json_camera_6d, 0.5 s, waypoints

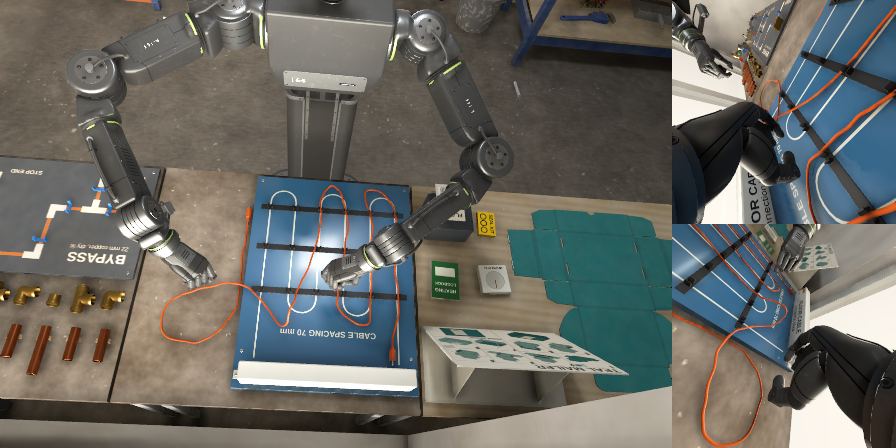R -312 124 1011, -16 64 75, 94 33 -8, 12, tips 14 22 91, 15 57 91, 5 36 63, -8 34 55, -18 33 50. L 8 147 1101, -11 72 69, 99 10 5, 13, tips 14 -22 90, 14 -57 92, 5 -36 62, -8 -34 56, -18 -33 50. Base. Camera 1137, 9 -45 -89
{"right": {"position": [-0.312, 0.124, 1.011], "rotation": [0.297, -0.693, 0.657, 0.941, 0.329, -0.079], "gripper": 0.012, "thumb": [0.014, 0.022, 0.091], "index": [0.015, 0.057, 0.091], "middle": [0.005, 0.036, 0.063], "ring": [-0.008, 0.034, 0.055], "little": [-0.018, 0.033, 0.050]}, "left": {"position": [0.008, 0.147, 1.101], "rotation": [0.034, -0.691, 0.722, 0.993, 0.104, 0.053], "gripper": 0.013, "thumb": [0.014, -0.022, 0.090], "index": [0.014, -0.057, 0.092], "middle": [0.005, -0.036, 0.062], "ring": [-0.008, -0.034, 0.056], "little": [-0.018, -0.033, 0.050]}, "base": [0.000, 0.000, 0.000]}

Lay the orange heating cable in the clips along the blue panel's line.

{"right": {"position": [-0.324, 0.118, 1.007], "rotation": [0.313, -0.688, 0.654, 0.935, 0.343, -0.087], "gripper": 0.012, "thumb": [0.014, 0.022, 0.091], "index": [0.014, 0.057, 0.092], "middle": [0.005, 0.036, 0.063], "ring": [-0.008, 0.034, 0.055], "little": [-0.018, 0.033, 0.050]}, "left": {"position": [0.010, 0.163, 1.102], "rotation": [0.035, -0.680, 0.733, 0.994, 0.102, 0.047], "gripper": 0.013, "thumb": [0.014, -0.022, 0.090], "index": [0.014, -0.058, 0.092], "middle": [0.005, -0.036, 0.063], "ring": [-0.008, -0.034, 0.056], "little": [-0.018, -0.033, 0.050]}, "base": [0.000, 0.000, 0.000]}
